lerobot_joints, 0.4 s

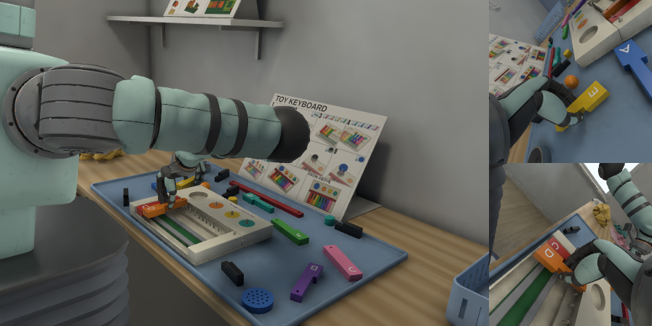R joints 84 34 -88 107 86 -44 13, 367 76 50, -1 1 -100, -3 100 1, 12, tips 13 28 105, 17 53 105, 3 53 105. L joints 44 52 -34 82 109 -75 -27, 543 246 24, 0 -1 -100, -38 92 0, 23, tips 13 -22 104, 17 -57 105, 3 -57 105. Torso joints 218. Base. Camera -96 -758 474, 61 72 -32, 77 -64 4
{"right_j1.pos": 84.4, "right_j2.pos": 33.5, "right_j3.pos": -88.3, "right_j4.pos": 107.2, "right_j5.pos": 86.2, "right_j6.pos": -43.5, "right_j7.pos": 13.1, "right_grip.pos": 15, "right_thumb_x.pos": 12.6, "right_thumb_y.pos": 28.4, "right_thumb_z.pos": 104.8, "right_index_x.pos": 17.5, "right_index_y.pos": 52.6, "right_index_z.pos": 105.3, "right_middle_x.pos": 3.1, "right_middle_y.pos": 52.8, "right_middle_z.pos": 104.9, "left_j1.pos": 44.3, "left_j2.pos": 52.5, "left_j3.pos": -33.8, "left_j4.pos": 82.2, "left_j5.pos": 109.3, "left_j6.pos": -75.0, "left_j7.pos": -26.9, "left_grip.pos": 29, "left_thumb_x.pos": 12.6, "left_thumb_y.pos": -21.5, "left_thumb_z.pos": 104.5, "left_index_x.pos": 17.5, "left_index_y.pos": -57.0, "left_index_z.pos": 105.4, "left_middle_x.pos": 3.2, "left_middle_y.pos": -57.4, "left_middle_z.pos": 105.3, "t1.pos": 218.3, "forward.pos": 0.0, "left.pos": 0.0, "turn_left.pos": 0.0}

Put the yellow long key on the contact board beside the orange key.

{"right_j1.pos": 84.4, "right_j2.pos": 33.5, "right_j3.pos": -88.3, "right_j4.pos": 107.2, "right_j5.pos": 86.2, "right_j6.pos": -43.5, "right_j7.pos": 13.1, "right_grip.pos": 22, "right_thumb_x.pos": 12.5, "right_thumb_y.pos": 24.9, "right_thumb_z.pos": 104.8, "right_index_x.pos": 17.5, "right_index_y.pos": 55.0, "right_index_z.pos": 105.3, "right_middle_x.pos": 3.2, "right_middle_y.pos": 55.3, "right_middle_z.pos": 104.9, "left_j1.pos": 44.3, "left_j2.pos": 52.5, "left_j3.pos": -33.8, "left_j4.pos": 82.2, "left_j5.pos": 109.3, "left_j6.pos": -75.0, "left_j7.pos": -26.9, "left_grip.pos": 5, "left_thumb_x.pos": 12.7, "left_thumb_y.pos": -25.3, "left_thumb_z.pos": 104.2, "left_index_x.pos": 17.5, "left_index_y.pos": -52.0, "left_index_z.pos": 105.4, "left_middle_x.pos": 3.2, "left_middle_y.pos": -51.2, "left_middle_z.pos": 105.4, "t1.pos": 218.3, "forward.pos": 0.0, "left.pos": 0.1, "turn_left.pos": 0.0}
